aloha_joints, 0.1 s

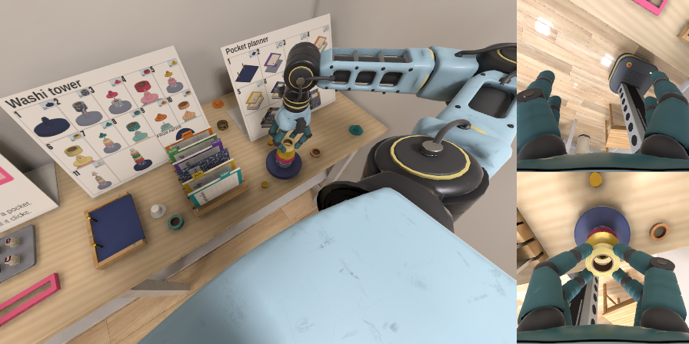R joints 74 95 -79 133 -93 86 -29, 330 -346 118, 0 -1 -100, -38 -93 1, 23, tips 19 -20 130, 19 20 130, -19 20 130, -19 -21 130. L joints 111 111 -84 130 -79 115 -49, 267 432 249, -1 0 -100, 34 -94 -1, 112, tips 19 66 131, 19 -66 131, -19 -66 131, -19 66 131. Torso joints 672. Base. Head -40 59. Camera 104 -44 557, 40 -33 -85, -64 -77 0
[1.941, 1.939, -1.461, 2.263, -1.375, 2.010, -0.863, 1.00, 0.019, 0.066, 0.131, 0.019, -0.066, 0.131, -0.019, -0.066, 0.131, -0.019, 0.066, 0.131, 1.288, 1.661, -1.376, 2.329, -1.616, 1.494, -0.510, 0.21, 0.019, -0.020, 0.130, 0.019, 0.020, 0.130, -0.019, 0.020, 0.130, -0.019, -0.021, 0.130, 0.672, 0.000, 0.000, 0.000, -0.698, 1.024]

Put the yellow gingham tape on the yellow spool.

[1.941, 1.939, -1.462, 2.263, -1.375, 2.010, -0.863, 1.00, 0.019, 0.066, 0.131, 0.019, -0.066, 0.131, -0.019, -0.066, 0.131, -0.019, 0.066, 0.131, 1.285, 1.662, -1.379, 2.330, -1.618, 1.484, -0.510, 0.07, 0.019, -0.012, 0.128, 0.019, 0.006, 0.125, -0.019, 0.006, 0.125, -0.019, -0.006, 0.125, 0.672, 0.000, 0.000, 0.000, -0.698, 1.024]
